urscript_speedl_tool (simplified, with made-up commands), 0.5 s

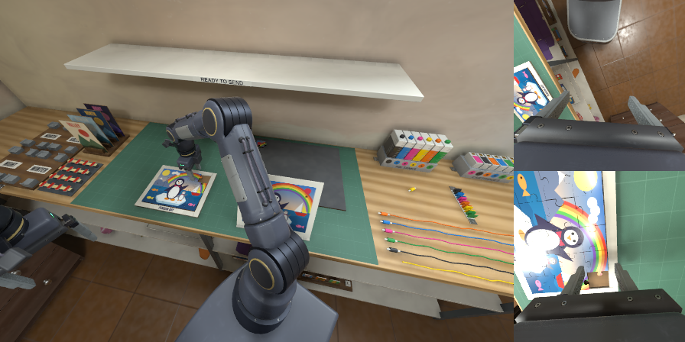R -269 634 544, 0 100 0, 20 0 98, 55. L -424 435 129, 0 100 0, -60 0 -80, 110. Base. Head -53 49. Camera 675, 0 75 66, 100 0 0

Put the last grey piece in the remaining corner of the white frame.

right: speedl(in_tool([-0.148, 0.173, -0.035, 0.00, 0.00, 0.03]), a=5)
right: rq_move(126)
left: speedl(in_tool([0.000, 0.000, 0.000, 0.00, 0.00, 0.00]), a=5)
left: rq_move(0)
set_base([0.000, 0.000, 0.000])
set_head([0.00, 0.00])
